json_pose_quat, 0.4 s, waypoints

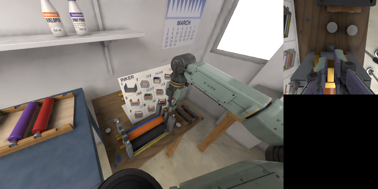R 544 -274 969, 0 0 -100, -96 -27 0, 10. Base. Head -15 39. Camera 238 -23 1356, 74 -21 -64, -27 -96 0
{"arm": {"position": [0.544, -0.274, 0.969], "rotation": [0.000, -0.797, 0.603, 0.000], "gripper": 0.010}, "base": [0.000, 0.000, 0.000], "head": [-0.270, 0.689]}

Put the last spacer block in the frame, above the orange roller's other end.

{"arm": {"position": [0.545, -0.273, 0.944], "rotation": [0.001, -0.797, 0.604, 0.000], "gripper": 0.000}, "base": [0.001, -0.001, 0.000]}
